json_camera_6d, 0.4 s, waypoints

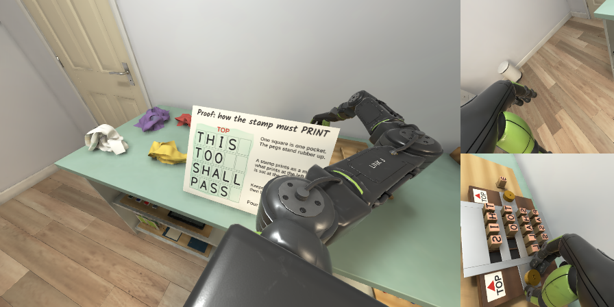R 414 -92 743, 0 76 65, -40 -59 70, 26, tips 15 26 124, 23 67 125, 6 66 126, -10 41 66, -21 39 60. L -571 228 103, 0 76 65, 87 32 -38, 96, tips 15 12 123, 21 -106 124, 4 -106 125, -13 -107 122, -28 -104 102. Base. Head -60 40. Camera 466, 0 -76 -65
{"right": {"position": [0.414, -0.092, 0.743], "rotation": [-0.917, 0.257, -0.305, -0.399, -0.592, 0.700], "gripper": 0.026, "thumb": [0.015, 0.026, 0.124], "index": [0.023, 0.067, 0.125], "middle": [0.006, 0.066, 0.126], "ring": [-0.010, 0.041, 0.066], "little": [-0.021, 0.039, 0.060]}, "left": {"position": [-0.571, 0.228, 0.103], "rotation": [0.496, -0.562, 0.662, 0.868, 0.319, -0.380], "gripper": 0.096, "thumb": [0.015, 0.012, 0.123], "index": [0.021, -0.106, 0.124], "middle": [0.004, -0.106, 0.125], "ring": [-0.013, -0.107, 0.122], "little": [-0.028, -0.104, 0.102]}, "base": [0.000, 0.000, 0.000], "head": [-1.052, 0.701]}

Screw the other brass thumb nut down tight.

{"right": {"position": [0.414, -0.092, 0.743], "rotation": [-0.991, 0.083, -0.105, -0.134, -0.639, 0.757], "gripper": 0.014, "thumb": [0.015, 0.030, 0.124], "index": [0.023, 0.060, 0.125], "middle": [0.006, 0.058, 0.126], "ring": [-0.010, 0.041, 0.066], "little": [-0.022, 0.039, 0.059]}, "left": {"position": [-0.571, 0.228, 0.103], "rotation": [0.496, -0.562, 0.661, 0.868, 0.319, -0.380], "gripper": 0.096, "thumb": [0.015, 0.012, 0.123], "index": [0.021, -0.106, 0.124], "middle": [0.004, -0.106, 0.125], "ring": [-0.013, -0.107, 0.122], "little": [-0.028, -0.104, 0.102]}, "base": [0.000, 0.000, 0.000], "head": [-1.050, 0.700]}
